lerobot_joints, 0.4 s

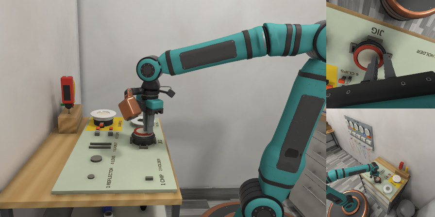R joints 0 -14 122 0 72 -47, 496 1 75, 0 0 -100, -73 68 0, 15. Camera 309 818 418, 16 -94 -30, -98 -18 6
{"j1.pos": -0.2, "j2.pos": -14.1, "j3.pos": 122.2, "j4.pos": -0.2, "j5.pos": 71.9, "j6.pos": -46.8, "grip.pos": 13}

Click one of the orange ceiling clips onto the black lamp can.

{"j1.pos": 1.0, "j2.pos": -6.8, "j3.pos": 114.2, "j4.pos": -0.2, "j5.pos": 72.4, "j6.pos": -68.3, "grip.pos": 25}
